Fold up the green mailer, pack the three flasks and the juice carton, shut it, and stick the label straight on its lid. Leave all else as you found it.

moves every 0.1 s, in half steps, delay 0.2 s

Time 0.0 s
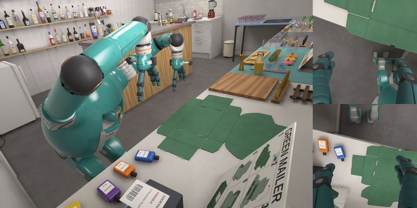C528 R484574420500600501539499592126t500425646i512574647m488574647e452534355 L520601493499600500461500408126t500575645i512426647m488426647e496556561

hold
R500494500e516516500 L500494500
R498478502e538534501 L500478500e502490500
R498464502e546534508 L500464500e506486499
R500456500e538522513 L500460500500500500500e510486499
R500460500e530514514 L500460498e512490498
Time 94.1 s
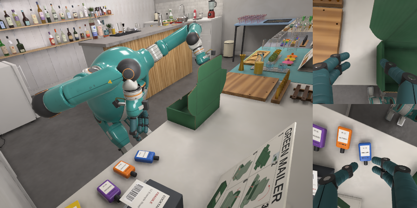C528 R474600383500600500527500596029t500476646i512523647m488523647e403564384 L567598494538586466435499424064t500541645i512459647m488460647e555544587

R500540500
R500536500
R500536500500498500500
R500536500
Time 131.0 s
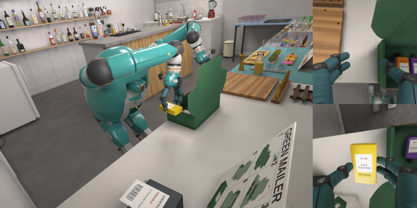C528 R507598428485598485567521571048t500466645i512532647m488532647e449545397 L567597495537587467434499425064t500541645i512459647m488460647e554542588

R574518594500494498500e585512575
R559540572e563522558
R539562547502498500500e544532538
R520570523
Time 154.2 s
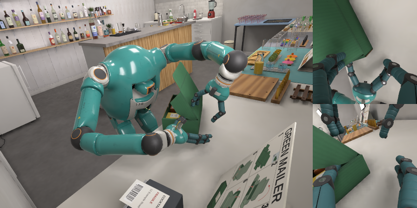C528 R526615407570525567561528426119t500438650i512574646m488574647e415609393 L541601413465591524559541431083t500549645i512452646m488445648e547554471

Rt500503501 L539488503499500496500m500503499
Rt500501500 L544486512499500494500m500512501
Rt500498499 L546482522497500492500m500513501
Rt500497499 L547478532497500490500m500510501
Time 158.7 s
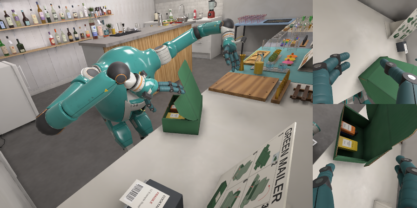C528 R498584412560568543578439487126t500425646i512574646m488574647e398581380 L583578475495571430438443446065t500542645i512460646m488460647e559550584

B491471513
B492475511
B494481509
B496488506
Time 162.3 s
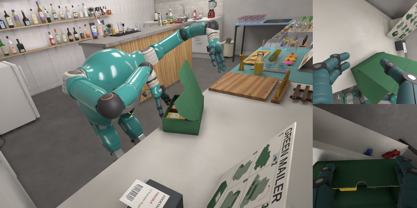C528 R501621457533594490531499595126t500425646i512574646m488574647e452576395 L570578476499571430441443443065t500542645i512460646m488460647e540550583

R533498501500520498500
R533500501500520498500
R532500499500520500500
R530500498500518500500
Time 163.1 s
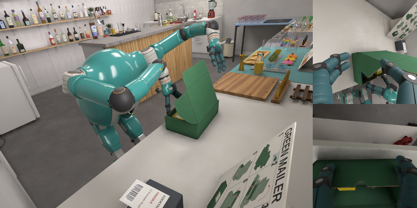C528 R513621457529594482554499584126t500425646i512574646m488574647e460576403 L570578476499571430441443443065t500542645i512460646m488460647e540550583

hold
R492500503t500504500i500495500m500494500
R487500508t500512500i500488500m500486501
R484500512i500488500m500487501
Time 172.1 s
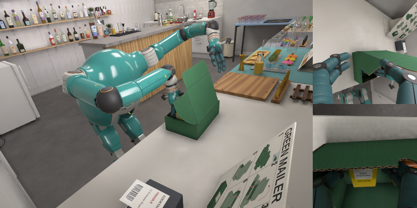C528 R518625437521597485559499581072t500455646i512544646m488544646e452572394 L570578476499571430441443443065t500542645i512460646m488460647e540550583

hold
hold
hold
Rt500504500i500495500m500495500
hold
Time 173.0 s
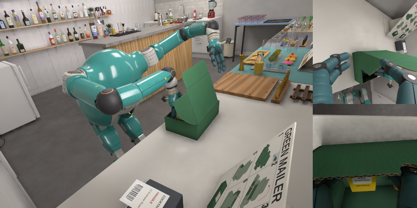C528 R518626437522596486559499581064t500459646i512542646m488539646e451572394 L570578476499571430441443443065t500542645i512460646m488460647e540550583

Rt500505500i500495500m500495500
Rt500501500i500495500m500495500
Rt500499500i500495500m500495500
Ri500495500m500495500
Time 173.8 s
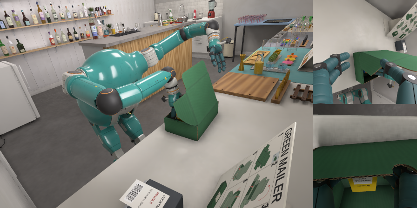C528 R518626436522596486559498581052t500463646i512536646m488528647e451572393 L570578476499571430441443443065t500542645i512460646m488460647e540550583

Ri500495501
Ri500495500
Ri500495500
Ri500495500
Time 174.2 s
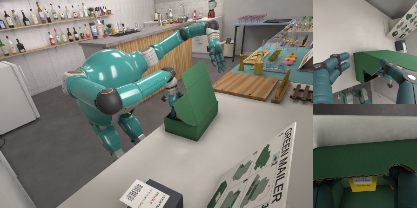C528 R518626437522596486559498581052t500462646i512534647m488528647e451572393 L570578476499571430441443443065t500542645i512460646m488460647e540550583

Ri500495500
Ri500495500
Ri500495500
Ri500495500
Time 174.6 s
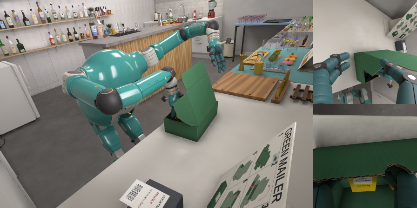C528 R518626437522596486559498581050t500462646i512531647m488529647e451572393 L570578476499571430441443443065t500542645i512460646m488460647e540550583

Ri500495500
Ri500495500
Ri500495500
Ri500495500
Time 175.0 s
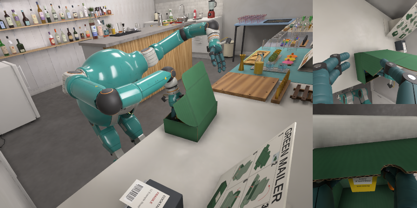C528 R518626436522596486559498581049t500462646i512527647m488529647e451572393 L570578476499571430441443443065t500542645i512460646m488460647e540550583

Ri500495500
Ri500495500
Rt500504499i500498499m500497499
Rt500508499i500497499m500495499
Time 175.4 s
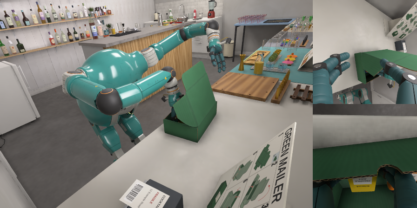C528 R518626436522596486559498581047t500462646i512524647m488529647e451572393 L570578476499571430441443443065t500542645i512460646m488460647e540550583

Rt500511498i500495498m500493498
Rt500509499i500493499
Rt500509499i500492499m500494499
hold
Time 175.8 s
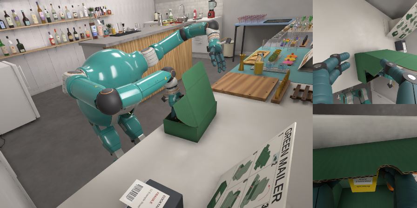C528 R518626436522596486559499581044t500464645i512525646m488526646e451572393 L570578476499571430441443443065t500542645i512460646m488460647e540550583

Ri500493499
Rt500509498
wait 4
R504502497
R509502495
R517502490
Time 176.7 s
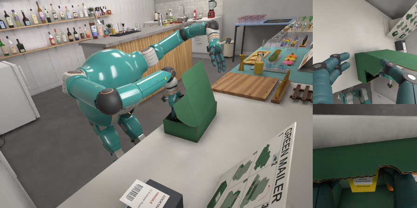C528 R518626436522596486559499581044t500464645i512524646m488526646e451572394 L570578476499571430441443443065t500542645i512460646m488460647e540550583

R518502487
R519502489
R519502489
R515502492
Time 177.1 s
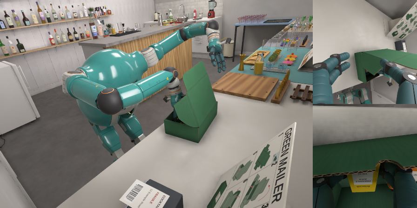C528 R520626435522597486559499581044t500464645i512524646m488526646e452572394 L570578476499571430441443443065t500542645i512460646m488460647e540550583

hold
hold
R502502500
hold
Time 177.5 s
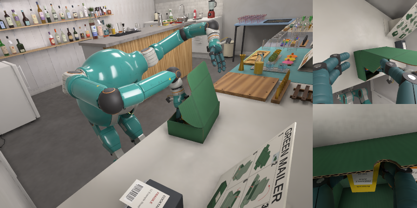C528 R523626433522597486559499581044t500464645i512524646m488526646e453572395 L570578476499571430441443443065t500542645i512460646m488460647e540550583

R502500500
R502496500
R504494497
R509496493500496500500
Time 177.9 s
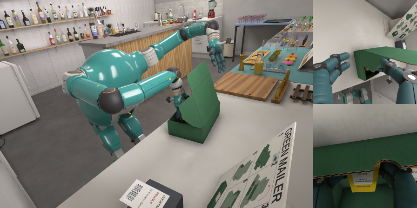C528 R523626433522597486559499581044t500464645i512524646m488526646e453572395 L570578476499571430441443443065t500542645i512460646m488460647e540550583

R512496488500492500500
R512498486500490500500
R512498486498490500500
R512498486498490500500
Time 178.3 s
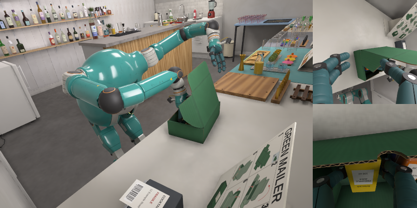C528 R526625431522597487555499584044t500465645i512525647m488526646e453572395 L570578476499571430441443443065t500542645i512460646m488460647e540550583

R509500493
R506504497
R502504500
R500502500
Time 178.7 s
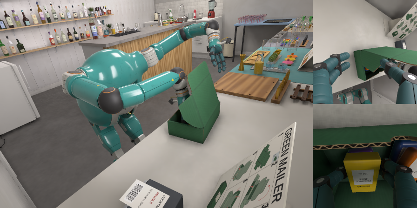C528 R528626429523597487551500586044t500465645i512525647m488526646e453572395 L570578476499571430441443443065t500542645i512460646m488460647e540550583

R498502500500498500500
hold
R500502500500500500500
Rt500504499i500496499m500497499 L496500501
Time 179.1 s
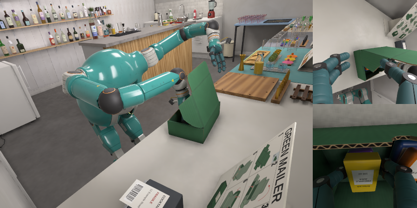C528 R528626429523596487550499586044t500464645i512525646m488526646e453572395 L570578476499571430441443443065t500542645i512460646m488460647e540550583

R500500500t500501500i500500501m500500501 L492498499500498500500
R500494500t500499500i500502500m500502500 L488496500
R500486500t500498500i500503500m500503500 L488496500500498500500
R500462500t500496500i500504500m500504500e498472500 L488496500500496502500
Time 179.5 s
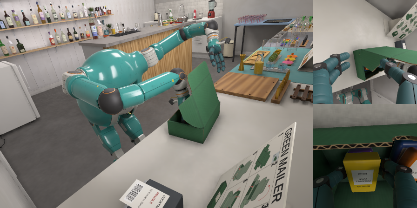C528 R528626429523597487551499586046t500463645i512525647m488527647e453572395 L569577476499571430441443443065t500542645i512460646m488460647e540550583

R500428500t500495500i500509500m500509500e500454502 L486496500
R498406498502506498500t500496500i500511500e498448502 L486496500500498500500
R490404499506514497500e492450499 L486496500502498500500
R482412499513530492500t500502500i500504500m500502500 L486494498502498500500
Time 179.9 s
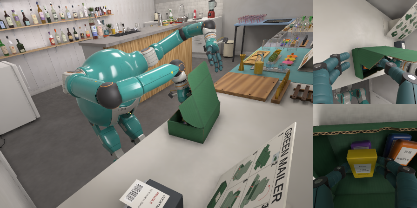C528 R527612429523596488552498585059t500458645i512534647m488535647e452564395 L565577476500572430443443441065t500542645i512460646m488460647e539550584

R470442500524552486500t500504500i500501500 L488500500500498502500
R464458499530564486500 L488498500500496502500
R464464499532566485500 L486496498
R464466499534568487500 L486496498500498500500
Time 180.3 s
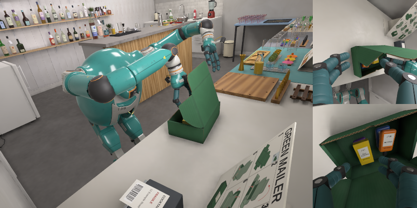C528 R521597429529596494577481561059t500461645i512538647m488537647e446559390 L562576476501572431445443440065t500542645i512460646m488460647e538549585

R465466495535568489500e458494472 L488496500500498500500
R469466492535568489500 L488496500500498502500
R471466492535568491500 L486496500500498502500
R472468490537566493500 L486498500500498500500
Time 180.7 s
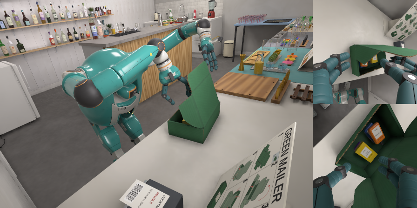C528 R515590429536593501592465515059t500461645i512538647m488537647e439559385 L560575476502572431445443439065t500542645i512460646m488460647e538549585

R474468486539566492500 L488496500500496500500
R477470483540566494500e457496480 L488496500e501506496
R479472481540566496500 L486496500502498502500
R481472479540566498500 L486496500
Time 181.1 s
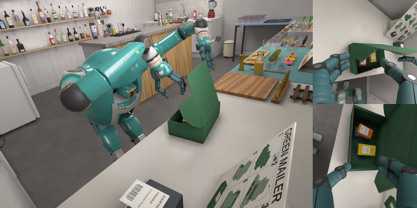C528 R509583426544590507583463458059t500461645i512538647m488537647e430559380 L557574475504572431447442437065t500542645i512460646m488460647e537548586

R484472476542564498500 L486496498500498500500
R488478473544562500500 L486498498500496500500
R490480473546560499500 L488496500
R494482471549560501500 L488496500500498502500
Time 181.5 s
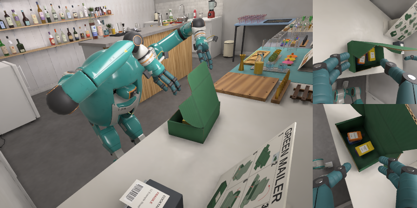C528 R505576421550586512550482415059t500461645i512538647m488537647e421558377 L554573475504573431449443436065t500542645i512460646m488460647e537549586

R497486468549560503500e462504489 L486498500500498502500
R501490465551558503500 L486498500500498500500
R503492463553554502500 L488496500500496500500
R507492463553552504500 L488496500
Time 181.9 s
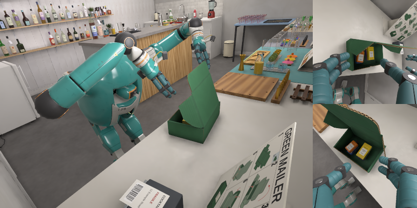C528 R504573415556581519507518402059t500461645i512538647m488537647e413560374 L551573475505573432450442435065t500542645i512460646m488460647e537549586

R508494460555552506500 L488496498
R508498471543540506500 L490496499500498500500
R504498485521518503500
hold
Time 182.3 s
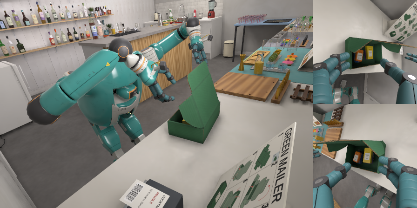C528 R505571406562573528467557424059t500461645i512538647m488537647e406564372 L548572475507573432452442434065t500542645i512460646m488460647e537549586

hold
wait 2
B501500500
B507501500
B514502500
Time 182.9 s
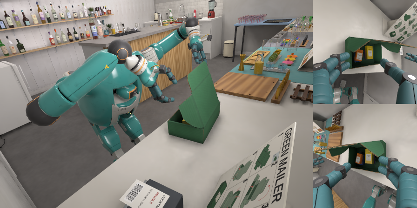C528 R506571406563573528466558426059t500461645i512538647m488537647e406564372 L548571475507573432452442434065t500542645i512460646m488460647e537549586

B516502500
B510501500
hold
L493496505500500500500
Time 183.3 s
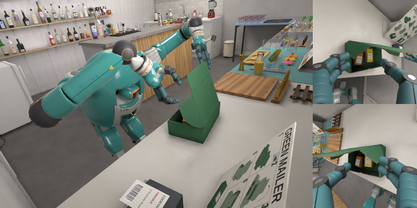C528 R511571402563573528466558426059t500461645i512538647m488537647e410564369 L553572471507573432452442434065t500542645i512460646m488460647e541549583

hold
hold
hold
L500500500
